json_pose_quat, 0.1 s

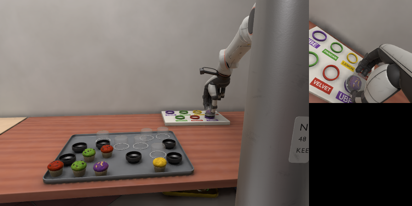R 857 -17 874, 2 0 -100, 100 7 3, 52, tips 21 30 176, 34 103 178, 9 103 178, -14 57 93, -30 55 84. Base. Camera -215 249 1143, 97 2 -22, 3 -100 0
{"arm": {"position": [0.857, -0.017, 0.874], "rotation": [0.008, 0.680, 0.733, 0.009], "gripper": 0.052, "thumb": [0.021, 0.030, 0.176], "index": [0.034, 0.103, 0.178], "middle": [0.009, 0.103, 0.178], "ring": [-0.014, 0.057, 0.093], "little": [-0.030, 0.055, 0.084]}, "base": [0.000, 0.000, 0.000]}

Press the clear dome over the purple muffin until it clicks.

{"arm": {"position": [0.857, -0.016, 0.873], "gripper": 0.043, "thumb": [0.021, 0.034, 0.176], "index": [0.034, 0.099, 0.178], "middle": [0.009, 0.098, 0.177], "ring": [-0.014, 0.057, 0.094]}}
